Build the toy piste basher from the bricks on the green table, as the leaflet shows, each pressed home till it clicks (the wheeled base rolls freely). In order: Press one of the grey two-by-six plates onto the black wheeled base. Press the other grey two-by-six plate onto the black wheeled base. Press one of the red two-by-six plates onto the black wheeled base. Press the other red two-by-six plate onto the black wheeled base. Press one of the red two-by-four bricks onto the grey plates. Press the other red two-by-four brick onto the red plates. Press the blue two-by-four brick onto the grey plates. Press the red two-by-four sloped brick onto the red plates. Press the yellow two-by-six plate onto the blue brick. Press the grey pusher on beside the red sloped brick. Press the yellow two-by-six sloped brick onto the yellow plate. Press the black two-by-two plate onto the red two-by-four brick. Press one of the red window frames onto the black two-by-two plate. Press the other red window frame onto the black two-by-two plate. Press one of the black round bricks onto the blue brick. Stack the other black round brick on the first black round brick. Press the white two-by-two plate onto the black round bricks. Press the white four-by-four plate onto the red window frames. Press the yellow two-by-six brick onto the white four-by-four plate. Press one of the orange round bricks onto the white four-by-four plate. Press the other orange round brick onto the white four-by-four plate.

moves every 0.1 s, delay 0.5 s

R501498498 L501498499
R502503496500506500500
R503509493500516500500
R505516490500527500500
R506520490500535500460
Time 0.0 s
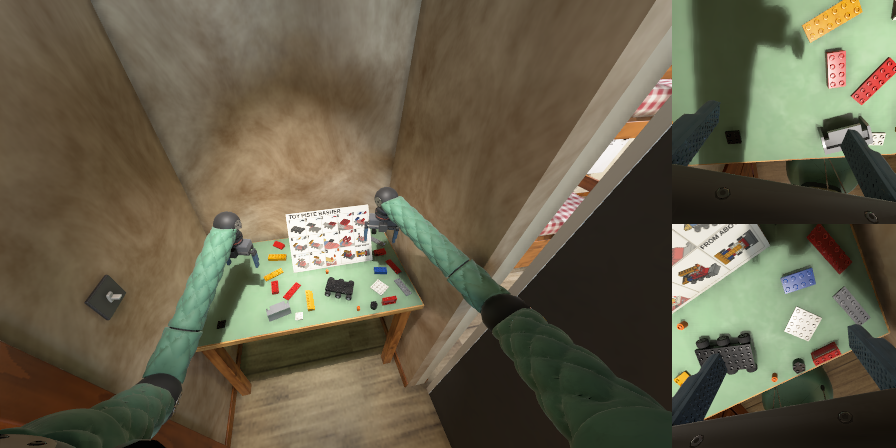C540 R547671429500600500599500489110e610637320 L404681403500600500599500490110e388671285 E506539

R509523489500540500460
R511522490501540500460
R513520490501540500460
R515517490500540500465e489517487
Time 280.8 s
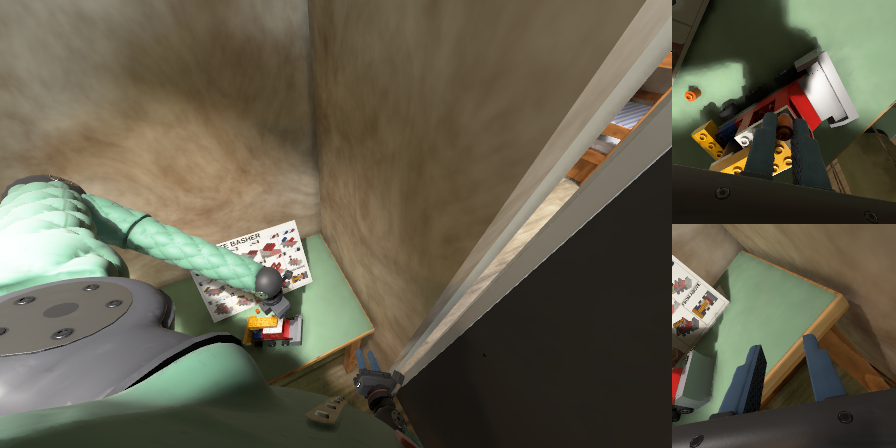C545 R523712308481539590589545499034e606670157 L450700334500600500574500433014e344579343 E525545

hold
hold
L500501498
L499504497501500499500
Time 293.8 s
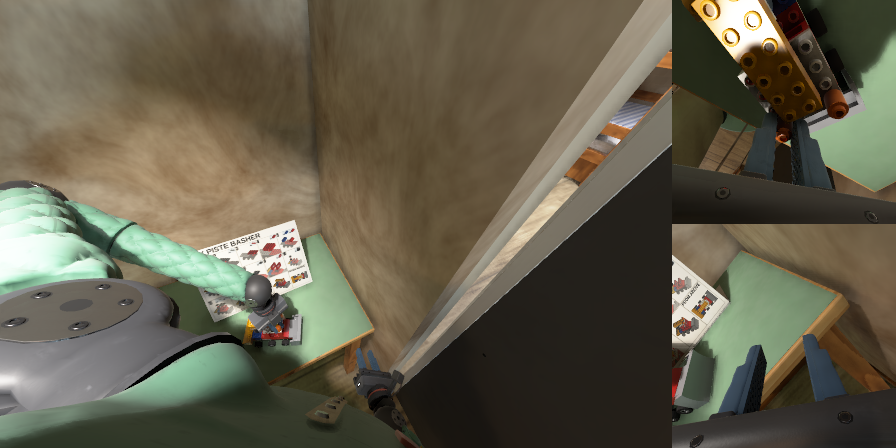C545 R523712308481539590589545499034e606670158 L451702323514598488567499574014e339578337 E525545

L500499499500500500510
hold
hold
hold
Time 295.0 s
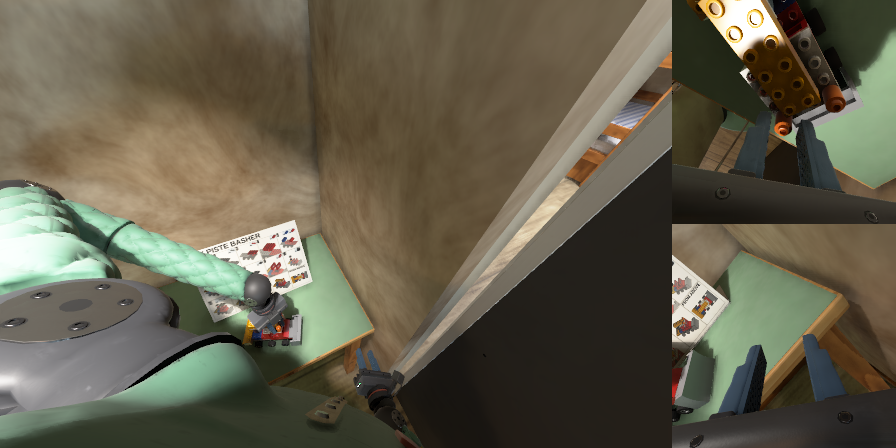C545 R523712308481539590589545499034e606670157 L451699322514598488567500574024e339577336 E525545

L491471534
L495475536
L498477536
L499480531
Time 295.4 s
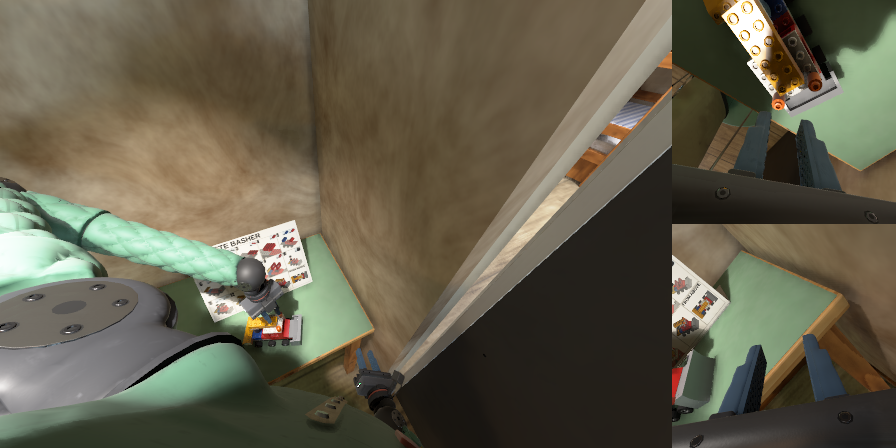C545 R523712308481539590589545499034e606670157 L448684328514598488567499574024e333569330 E525545

L499485523
L499492511
hold
hold
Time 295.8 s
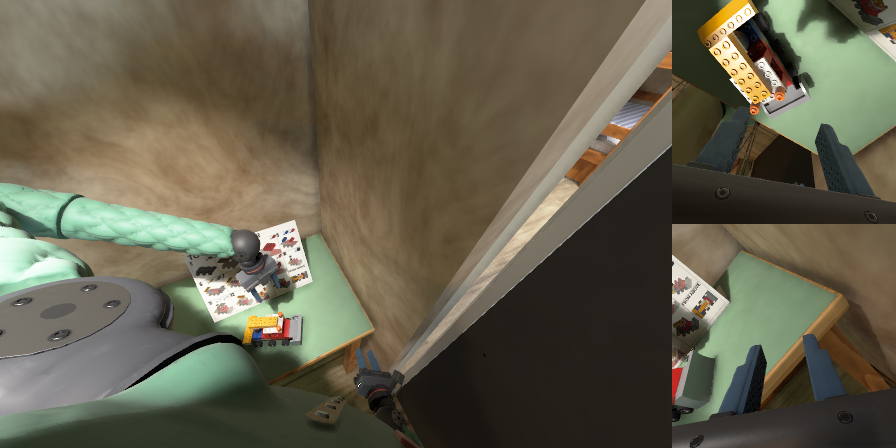C545 R524712308481539590589545499034e606670158 L445672343514598488567499574060e329561324 E525545

hold
L501498499
hold
hold
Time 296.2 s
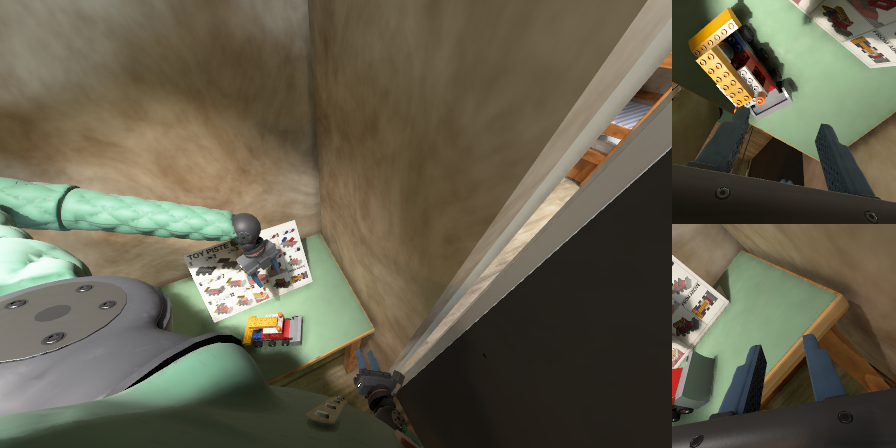C545 R524712308481539590589545499034e606670157 L444668351514598488567500574060e328560323 E525545

hold
hold
hold
hold
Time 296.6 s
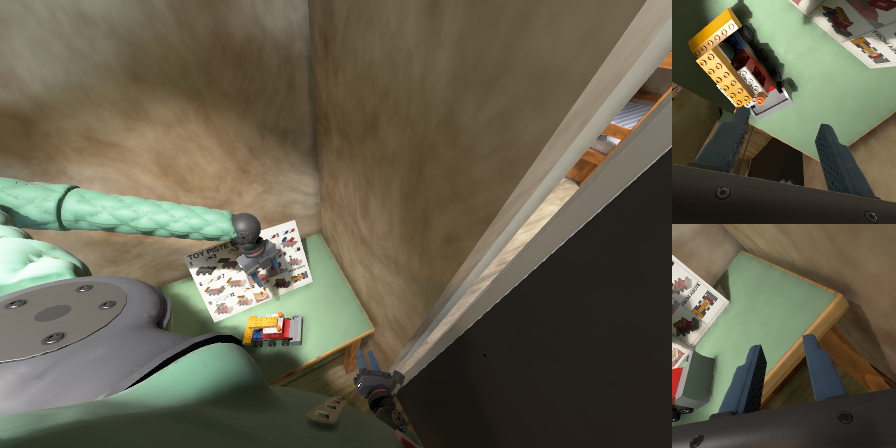C545 R524712308481539590589545499034e606670157 L444667351514598488567500574060e328560323 E525545

hold
hold
hold
hold
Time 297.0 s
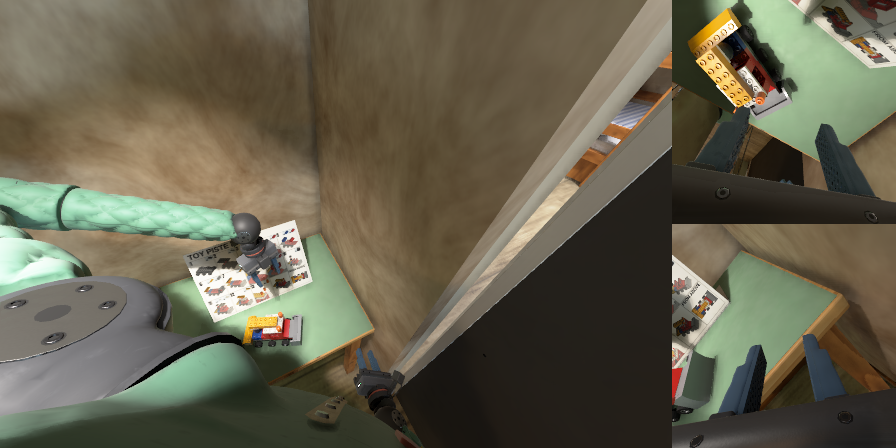C545 R524712308481539590589545499034e606670157 L444667351514598488567500574060e328560323 E525545

done
